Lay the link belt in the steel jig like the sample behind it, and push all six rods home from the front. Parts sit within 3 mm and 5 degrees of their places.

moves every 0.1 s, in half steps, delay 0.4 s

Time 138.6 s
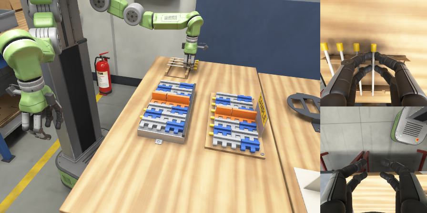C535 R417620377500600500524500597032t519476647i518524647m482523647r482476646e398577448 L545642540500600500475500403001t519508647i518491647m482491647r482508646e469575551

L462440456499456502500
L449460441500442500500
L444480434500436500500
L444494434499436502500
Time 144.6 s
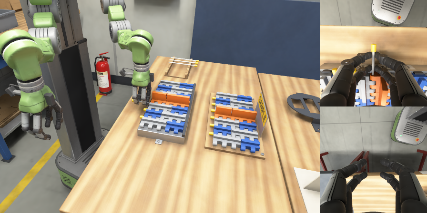C535 R417620376500600500524500597032t519476647i518524647m482523647r482476646e398577449 L485638445500600500524500597003t519509647i518490647m482490647r482509647e455587516

L500448504500502500500i500495500m500494500
L504432511500508500500m500497500
L509430522500516500500
L524448546502536501500t500500499i500499499r500500499
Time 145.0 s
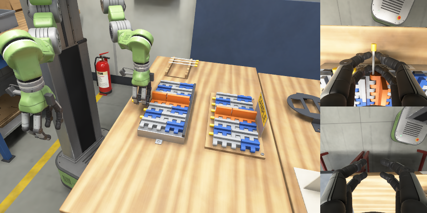C535 R417620376500600500524500597032t519476647i518524647m482523647r482476646e398577449 L485637445500600500524500597008t519512647i518487647m482487647r482511647e455587516

L538472566502556501500
L543490575500564500500
L545498576500564500500
Re501502498 L545500576503564499500e500484545
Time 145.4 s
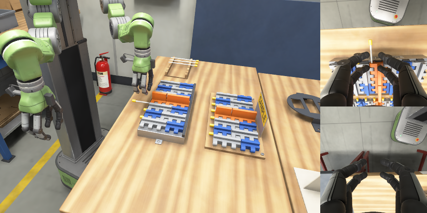C535 R417620376500600500524500597032t519476647i518524647m482523647r482476646e398577449 L486623448500600499534501594019t519518647i518483647m482483647r482518647e456583516

L545500576503564499500
L543500575501564498500
L543500575501566498500
L545498576503566499500
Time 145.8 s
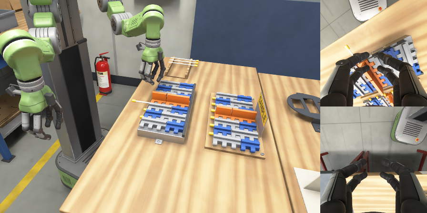C535 R417620377500600500524500597032t519476647i518524647m482523647r482476646e398577449 L496621464500600499573501568019t519517646i518482646m482483647r482517646e457581526

L545500576502564501500
L543500575500564500500
L543500575501566498500
L543498575501566498500
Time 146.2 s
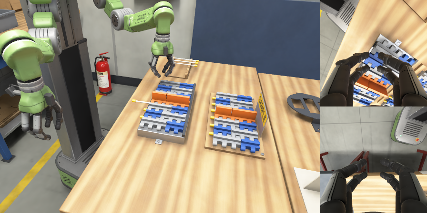C535 R417620376500600500524500597032t519476647i518524647m482523647r482476646e398577448 L506621481500600499597500525019t519517646i518482646m482483647r482517646e456578536

L543498575501564498500
L543500575501564498500
L543500575501564498500
L544498573501564498500
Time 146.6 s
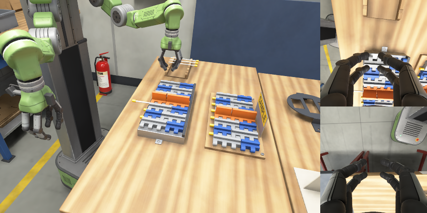C535 R417620376500600500524500597032t519476647i518524647m482523647r482476646e398577448 L516621497500600499597500476019t519517646i518482646m482483647r482517646e456575542

L544500573503564499500e520496510
L543500575503566499500e522502509
L543498575500566500500
L544498573500564500500e525490513
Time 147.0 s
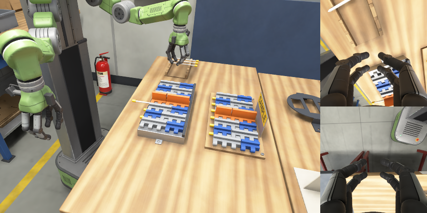C535 R417620376500600500524500597032t519476647i518524647m482523647r482476646e398577448 L526621513500600499574500433019t519517646i518482646m482483647r482517646e457572546

L542502572501564498500e530496513
Re500494500 L541510574501564498500e529500514
L540520572501562498500
L532536556501550498500
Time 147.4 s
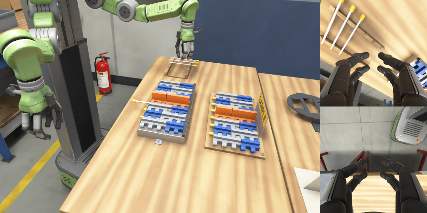C535 R417620376500600500524500597032t519476647i518524647m482523647r482476646e398578448 L536621530499600499533500406019t519517646i518482646m482483647r482517646e462570549

L521548538501534498500
L510548521501518498500
L503540508
L499522502
